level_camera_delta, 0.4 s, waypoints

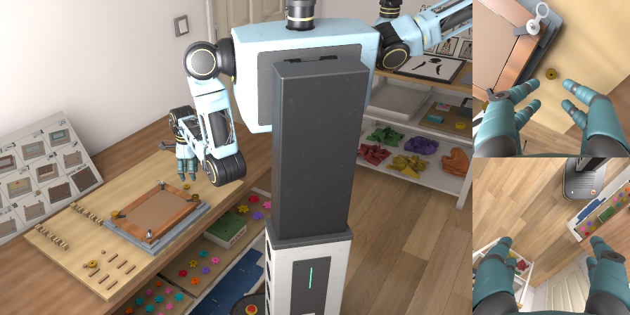R 464 480 1301, 0 100 0, -99 0 -14, 112, tips 19 -66 131, 19 66 131, -19 66 131, -19 -66 131. L -196 819 1154, 0 100 0, 5 0 100, 33, tips 19 24 131, 19 -25 131, -19 -24 131, -19 25 131. Base. Camera 904, -2 55 83, 100 4 0

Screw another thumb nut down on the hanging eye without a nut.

R499500500t500500500i500500500m500500500r500500500 L504553501500494500499t500500500i500500500m500500500r500500500 B500500500
